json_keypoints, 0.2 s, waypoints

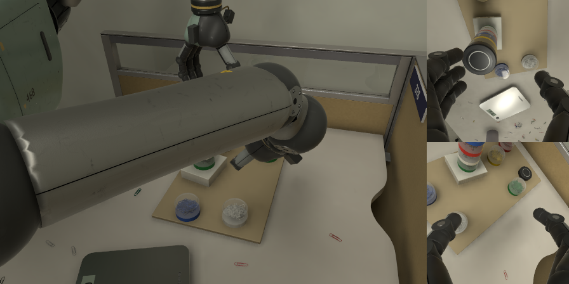R 556 -100 216, -7 74 -66, 78 46 43, 90, tips 0 -56 145, 23 102 129, 0 52 146, -23 102 129. L 471 51 280, 0 0 -100, 78 -62 -1, 87, tips 0 56 146, 23 -48 147, 0 -48 147, -23 -48 147. Base. Camera 468 -632 609, 0 81 -59, 100 -4 -5
{"right": {"points": [564.8, -189.6, 295.6, 513.2, -125.3, 192.5, 598.7, -75.1, 239.4], "thumb": [0.0, -55.8, 145.0], "index": [23.0, 102.4, 128.9], "middle": [0.0, 51.7, 146.3], "ring": [-23.0, 102.4, 128.9]}, "left": {"points": [471.5, 50.8, 399.6, 512.8, 17.7, 279.3, 429.1, 84.5, 279.9], "thumb": [0.0, 56.3, 145.7], "index": [23.0, -48.4, 146.8], "middle": [0.0, -48.4, 146.8], "ring": [-23.0, -48.4, 146.8]}, "base": [0.0, 0.0, 0.000]}

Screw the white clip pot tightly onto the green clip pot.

{"right": {"points": [593.1, -176.7, 231.0, 541.7, -83.5, 158.4, 627.2, -59.8, 188.8], "thumb": [0.0, -48.8, 146.1], "index": [23.0, 100.4, 130.9], "middle": [0.0, 31.7, 145.3], "ring": [-23.0, 100.4, 130.9]}, "left": {"points": [489.1, -7.4, 392.8, 534.1, -26.2, 272.8, 444.7, 11.9, 272.8], "thumb": [0.0, 47.4, 144.7], "index": [23.0, -46.2, 146.8], "middle": [0.0, -46.3, 146.8], "ring": [-23.0, -46.3, 146.8]}, "base": [-0.1, 0.1, 0.000]}
